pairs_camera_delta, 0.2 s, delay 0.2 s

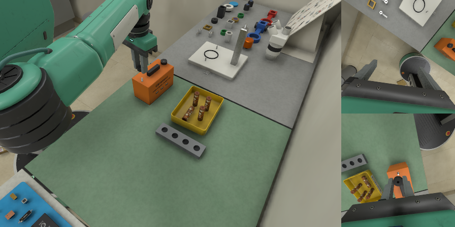R -96 -150 669, -3 63 78, -74 -53 40, 24. L -37 -543 794, -3 63 78, -19 76 -62, 110. Camera 582, 3 -63 -78

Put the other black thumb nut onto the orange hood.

R: position x=-1 y=+9 z=+12 rotation rx=+0.0 ry=-0.1 rz=+0.0 grip=-9 | L: position x=+0 y=+0 z=+0
